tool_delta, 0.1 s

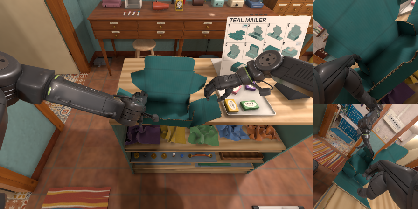R 223 428 389, -17 99 2, -98 -17 12, 30, tips 12 17 104, 17 60 105, 4 61 105, -10 61 102, -23 63 92. L -56 500 382, 2 99 16, -10 16 -98, 81, tips 11 31 89, 18 -110 90, 4 -111 91, -11 -111 88, -26 -105 70. Base. Head 0 50. Camera 1376, 0 77 64, 100 0 0

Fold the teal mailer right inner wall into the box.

R500444492470500501480t502519496i500490498m500496499r500500500l500499500 L500503507495500500500t501499500i500500500m501520509r500500500l500499500 B500500500
